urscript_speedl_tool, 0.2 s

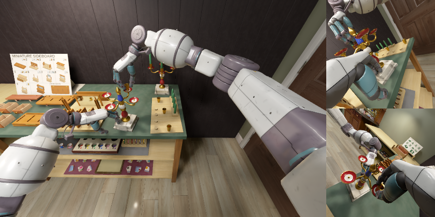R -202 330 610, -1 100 1, -92 -1 -38, 17, tips 21 38 154, 34 76 155, 9 76 155. L -295 517 472, 25 93 26, -69 36 -63, 61, tips 22 -17 153, 30 -99 155, 6 -99 154. Base. Head -24 40. Camera 560, 0 64 77, 100 0 0

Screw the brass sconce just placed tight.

speedl(in_tool([-0.001, 0.004, -0.001, 0.00, 0.00, 0.09]), a=5) # right
rq_move(254) # right
set_thumb([0.005, 0.034, -0.014]) # right
set_index([-0.004, -0.017, -0.008]) # right
set_middle([0.000, -0.016, -0.010]) # right
speedl(in_tool([0.000, 0.000, 0.000, 0.00, 0.00, 0.00]), a=5) # left
rq_move(156) # left
set_thumb([0.000, 0.000, 0.000]) # left
set_index([0.000, 0.000, 0.000]) # left
set_middle([0.000, 0.000, 0.000]) # left
set_base([0.000, 0.000, 0.00])
set_head([0.00, 0.00])
